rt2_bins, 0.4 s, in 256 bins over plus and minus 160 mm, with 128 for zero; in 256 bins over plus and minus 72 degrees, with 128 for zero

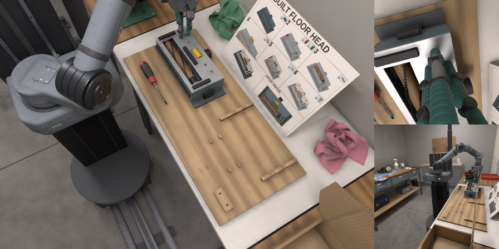R -41 495 99, 0 0 -100, -48 88 0, 18. Base. Camera 652 127 894, -39 22 -89, 49 87 0

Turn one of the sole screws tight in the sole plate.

0 128 128 128 128 128 216 254 128 128 128
